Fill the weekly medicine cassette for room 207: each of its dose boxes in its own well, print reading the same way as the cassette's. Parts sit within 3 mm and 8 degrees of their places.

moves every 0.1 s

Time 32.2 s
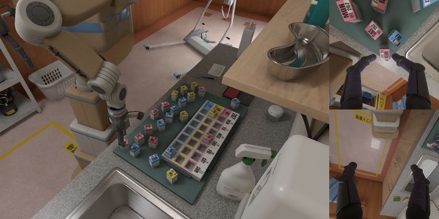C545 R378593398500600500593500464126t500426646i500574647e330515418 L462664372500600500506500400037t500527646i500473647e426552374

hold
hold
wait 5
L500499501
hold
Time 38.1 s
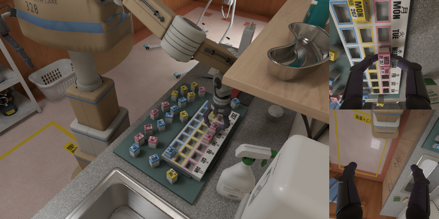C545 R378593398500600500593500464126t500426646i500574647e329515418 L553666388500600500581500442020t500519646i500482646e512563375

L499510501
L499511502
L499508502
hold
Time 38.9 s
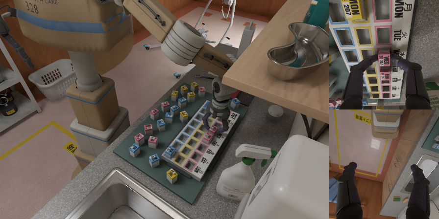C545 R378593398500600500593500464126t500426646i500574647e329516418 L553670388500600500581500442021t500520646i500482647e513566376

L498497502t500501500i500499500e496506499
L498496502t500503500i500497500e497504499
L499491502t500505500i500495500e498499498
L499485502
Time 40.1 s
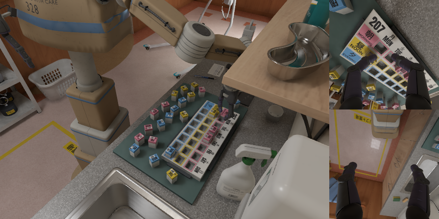C545 R378593398500600500593500464126t500426646i500574647e329516418 L567663406500600500512500401033t500525646i500475647e522571387

L527497536500548500500
L523497531500541499500e519509535
L521497528500537499500e513516536
L523498530500539499500e513519544
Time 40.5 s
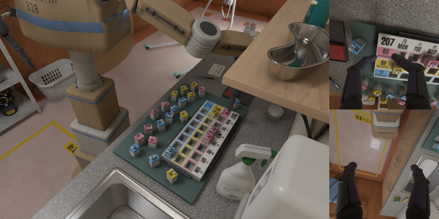C545 R378593397500600500593500464126t500426646i500574647e329516418 L578663418500600500454500411033t500525646i500475647e530575401

L524499533500541500500e514512550
L522499533500540500500e513504546
L519499530500535500500e508501535
L514501524500528500500e503503524
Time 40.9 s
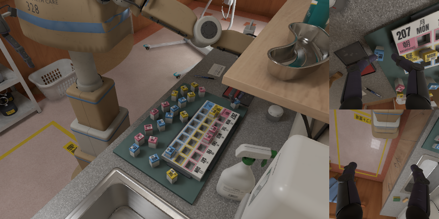C545 R378592398500600500593500464126t500426646i500574647e329516418 L587663431499600500415499447033t500525646i500475647e535578420

L507502514500516500500e500504513
L503503506500506499500
hold
hold
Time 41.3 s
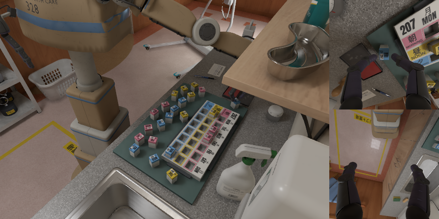C545 R378593397500600500593500464126t500426646i500574647e329516418 L589664433499600500410500456033t500525646i500475647e535579423

hold
hold
hold
L498498502e494511498
Le489519498
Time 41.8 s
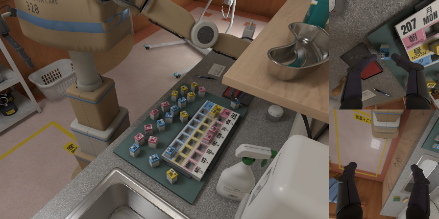C545 R378593398500600500593500464126t500426646i500574647e329516418 L589664433500600500410500455033t500525646i500475647e534581423

Le487522501
L499498501e487522504
Le487521507
L499499501499501499500e487519509
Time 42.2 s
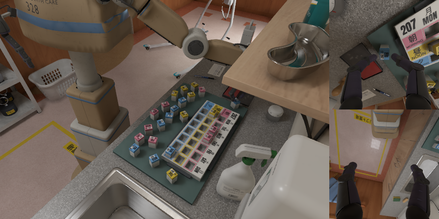C545 R378593398500600500593500464126t500426646i500574647e329516418 L589664433500600501410500456033t500525646i500475647e528591424

Le487517510
Le489514510
Le491512510
Le492510510
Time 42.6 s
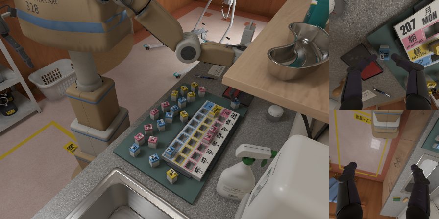C545 R378593398500600500593500464126t500426646i500574647e329516418 L589664433500600501410500456033t500525646i500475647e523597428

Le494507509
L499499501t500496500i500505500e496504507
L498507501499501500500e499502504
L497516502t500496500i500505500
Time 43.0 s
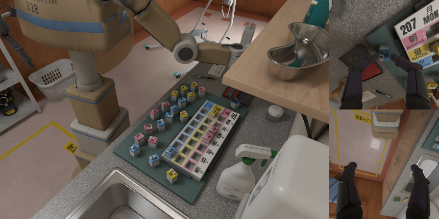C545 R378593398500600500593500464126t500426646i500574647e329516418 L588667433500600500410500457026t500522646i500479647e521600431

L498516502499501500500t500496500i500505500
L499510501t500496500i500505500
L499504501t500499500i500502499
L499500501t500497499i500507498
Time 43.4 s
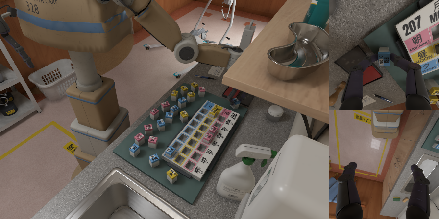C545 R378593398500600500593500464126t500426646i500574647e329516418 L588671433500600500409500458023t500520646i500480647e522599431

L496493500500498500500t500494497i500512495
L491485497500494500500t500492497i500514495
L478473491500484500500i500513495
L464464484500474500500t500491497
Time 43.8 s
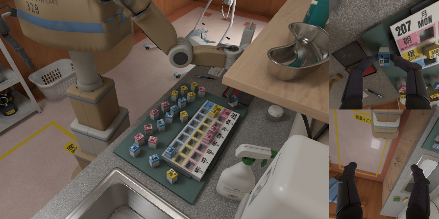C545 R378593398500600500593500464126t500426646i500574647e329516418 L582664430500600500417500444021t500520646i500482646e516604431

L451466475500465500500
L445476469500458500500e465521512
L445487463499455501500
L449495460499454501500e473512506
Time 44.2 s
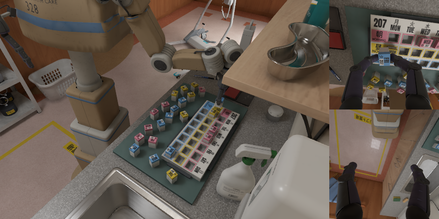C545 R378593398500600500593500464126t500426646i500574647e329516418 L560655416501600501463501407021t500520646i500482646e501613436

L452499460499454501500e469513492
L453500460498454501500e461514475
L459501465498461501500e463511471
L478500482499479501500e480504482
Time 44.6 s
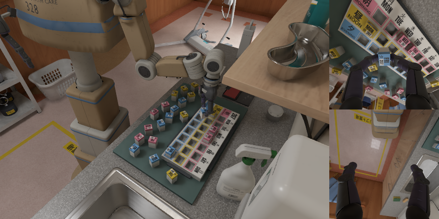C545 R378593397500600500593500464126t500426646i500574647e330516418 L543656401501600500519500402021t500520646i500482646e486619430

L492499495499492501500
hold
hold
hold
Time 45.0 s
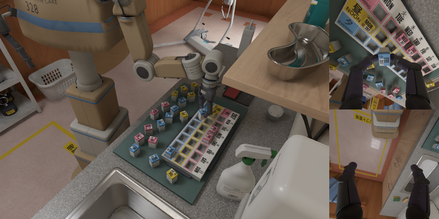C545 R378593398500600500593500464126t500426646i500574647e330515418 L543656401500600500522500402021t500519646i500482646e485619428

L501497494493500498500
L503495486485499495500
L503494482482498493500
L503495482483497493500
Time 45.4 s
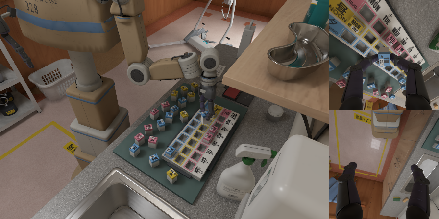C545 R378593397500600500593500464126t500426646i500574647e329516418 L544654394507598480523479405021t500519646i500482646e479619422

L504495483484496492500
L505496483485495491500
L505496484486494490500
L505496485488493490500
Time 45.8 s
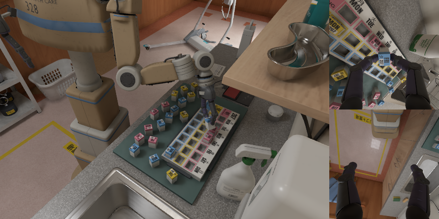C545 R378593398500600500593500464126t500426646i500574647e330515418 L546653386520590461526457414021t500519646i500482646e470616409

L505496487490492490500
L506496489492491489500
L505497492495490489500
L505498494497489489500
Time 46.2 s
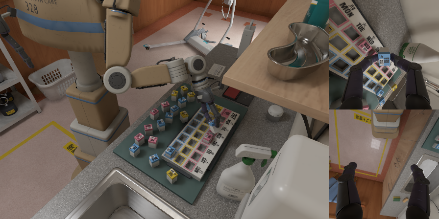C545 R378593397500600500593500464126t500426646i500574647e330515418 L549652381539581456529444423021t500519646i500482646e462609394

L504498497499489490500
L503498499501489491500e480486487
L501499501503488492500
L499499503504488494500
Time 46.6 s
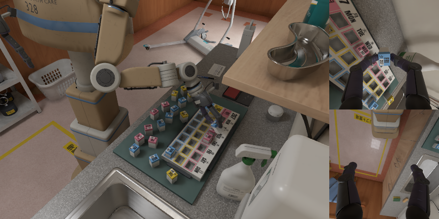C545 R378593398500600500593500464126t500426646i500574647e330515418 L551652380555576465534441427021t500519646i500482646e454602387

L497500505506488496500
L495500506507488498500
L491501506508488500500
L488501506508488503500
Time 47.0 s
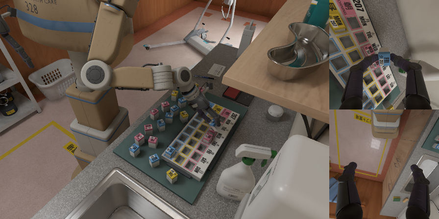C545 R378593398500600500593500464126t500426646i500574647e330515418 L549652382561577482545448428021t500519646i500482646e449599386

L486501506508488506500
L484500506507489508500
L482501505506490510500
L481501504505491512500
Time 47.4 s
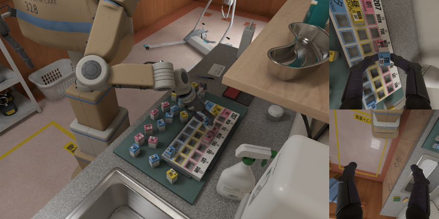C545 R378593397500600500593500464126t500426646i500574647e330515418 L542654384553585499562461432021t500519646i500482646e450592378

L480501502504492514500
L478502500503493516500
L478502498501493517500
L478502497499494518500e526473480
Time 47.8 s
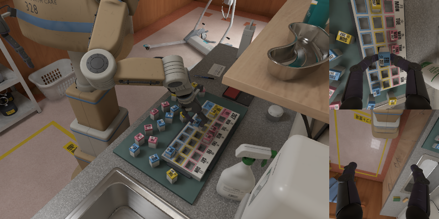C545 R378593397500600500593500464126t500426646i500574647e330515418 L533655384533594506575478438021t500519646i500482646e457583370

L478502496497495518500e530469480
L479503496496496518500e533469483
L480503496496498519500e537472488
L482502496495499518500e537477493
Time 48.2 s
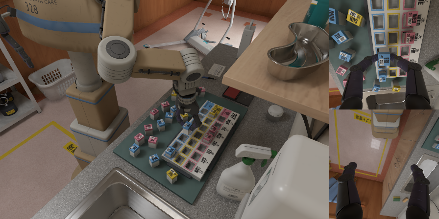C545 R378592397500600500593500464126t500426646i500574647e330515418 L523657382507600502581496441021t500519646i500482646e471571364

L488500497496499511500e524485497
hold
L498498501500500501500
hold
